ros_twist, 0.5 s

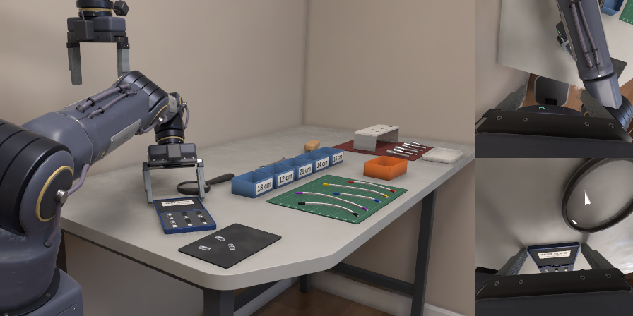R 585 -79 17, -38 -35 -86, 67 -74 0, 110. L 446 6 288, 0 0 -100, 0 -100 0, 110. Camera -301 -672 358, 87 43 -23, 44 -90 1

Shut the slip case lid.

right_twist: {linear: {x: 0.000, y: -0.001, z: 0.000}, angular: {x: 0.00, y: 0.00, z: 0.00}}
right_gripper: {position: 0.101}
left_twist: {linear: {x: 0.000, y: 0.000, z: 0.000}, angular: {x: 0.00, y: 0.00, z: 0.00}}
left_gripper: {position: 0.110}
